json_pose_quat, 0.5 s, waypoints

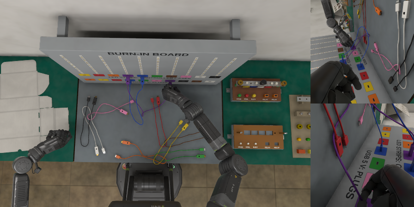R 589 -114 72, 81 0 -59, 0 100 0, 0, tips 19 39 105, 20 49 106, 7 43 66, -10 40 59, -22 40 53. L 350 416 163, 81 0 -58, 0 100 0, 16, tips 17 -25 106, 17 -69 108, 6 -43 74, -10 -40 66, -21 -39 60. Base. Camera 340 -29 1275, 13 -1 -99, 1 -100 1
{"right": {"position": [0.589, -0.114, 0.072], "rotation": [0.451, 0.000, 0.892, -0.002], "gripper": 0.000, "thumb": [0.019, 0.039, 0.105], "index": [0.020, 0.049, 0.106], "middle": [0.007, 0.043, 0.066], "ring": [-0.010, 0.040, 0.059], "little": [-0.022, 0.040, 0.053]}, "left": {"position": [0.350, 0.416, 0.163], "rotation": [0.456, 0.001, 0.890, -0.001], "gripper": 0.016, "thumb": [0.017, -0.025, 0.106], "index": [0.017, -0.069, 0.108], "middle": [0.006, -0.043, 0.074], "ring": [-0.010, -0.040, 0.066], "little": [-0.021, -0.039, 0.060]}, "base": [0.000, 0.000, 0.000]}

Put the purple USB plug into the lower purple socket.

{"right": {"position": [0.602, -0.114, 0.075], "rotation": [0.454, 0.001, 0.891, -0.002], "thumb": [0.020, 0.055, 0.095], "index": [0.023, 0.034, 0.096], "middle": [0.007, 0.045, 0.063], "ring": [-0.010, 0.042, 0.057], "little": [-0.022, 0.042, 0.052]}, "left": {"position": [0.351, 0.416, 0.163], "rotation": [0.455, 0.001, 0.890, -0.001], "thumb": [0.017, -0.024, 0.107]}}
